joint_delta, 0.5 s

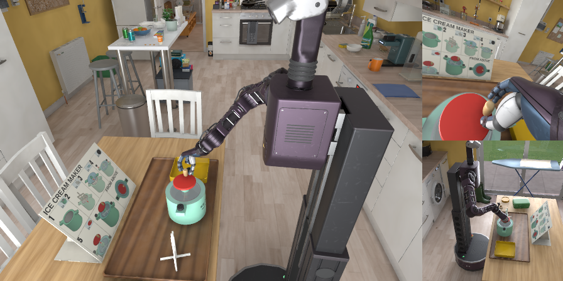R joints 31 59 -73 120 3 -61 114, 423 -177 208, 17 33 -93, 89 -45 0, 34, tips 12 16 105, 20 63 105, 5 63 105, -8 34 55, -18 33 50. Torso joints 850. Base. Camera 164 676 956, 14 -82 -56, -99 -16 -2

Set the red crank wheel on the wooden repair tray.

R500500500500500500500484t500509500i500493500m500490500r500500500l500500500
